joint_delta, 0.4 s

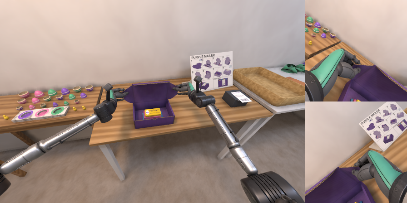R joints 32 19 -18 84 29 -31 73, 696 -137 183, 52 77 -36, 83 -56 1, 0, tips 15 37 124, 20 49 125, 4 52 124, -12 58 120, -29 50 109. L joints 42 45 -54 101 -12 -45 149, 648 156 181, 71 -61 -35, -65 -76 -1, 0, tips 15 -39 124, 26 -49 124, 3 -53 126, -12 -57 121, -28 -50 110. Torso joints 277. Base. Head 0 35. Camera 128 0 560, 76 0 -65, 0 -100 0

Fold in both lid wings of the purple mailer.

R376348559640107418707500t503531485i499484492m501492496r500500500l504498499 L480393479531386253547500t504470485i493514492m501510495r500504498l501501499 B500500500 E501501
